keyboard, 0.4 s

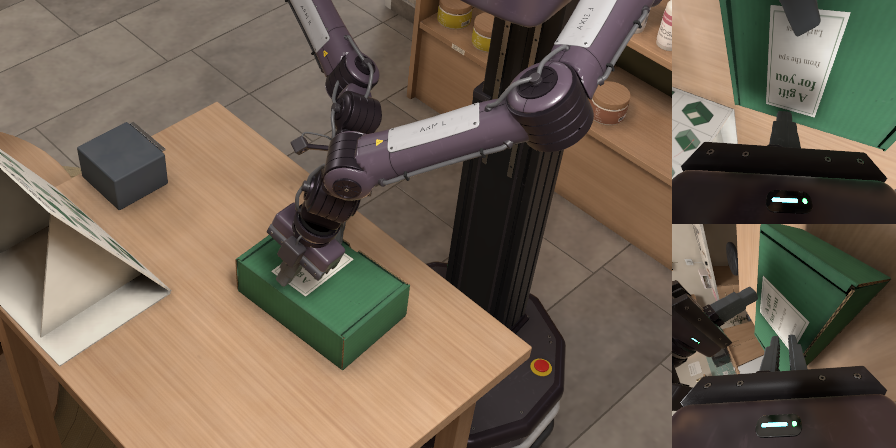R 38 1283 1213, -15 59 -79, 11 81 58, 12. L -41 1283 1127, -33 94 8, 72 30 -62, 0. Base. Camera 1385, 2 72 70, 100 -3 0

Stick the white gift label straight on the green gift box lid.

R> d1 r9 L> r8 w1
